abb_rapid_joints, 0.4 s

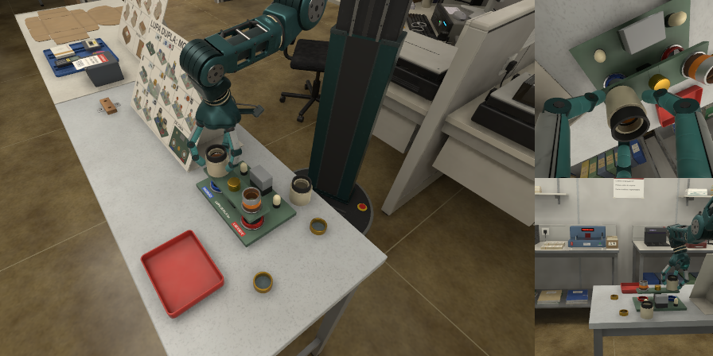R joints 15 42 46 -13 -109 -31, 569 -133 103, 26 6 -96, 93 25 26, 61, tips 0 -39 152, 34 19 152, -34 19 152. Torso joints 829. Base. Camera 963 222 588, -60 -34 -73, -50 87 1
MoveAbsJ [14.7,41.5,45.9,-12.8,-108.6,-31.4], vmax, fine, tool0;
g_MoveTo 61.0;
Set_thumb [0.0,-38.9,151.6];
Set_index [33.6,19.4,151.9];
Set_middle [-33.6,19.4,151.5];
Set_torso [829.4];
Set_base [0.0,0.0,0.0];

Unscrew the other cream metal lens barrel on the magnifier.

MoveAbsJ [15.6,42.2,44.5,10.3,-109.3,25.0], vmax, fine, tool0;
g_MoveTo 63.7;
Set_thumb [0.0,-39.9,152.6];
Set_index [34.9,20.6,152.9];
Set_middle [-34.6,20.4,152.5];
Set_base [0.3,0.0,0.0];
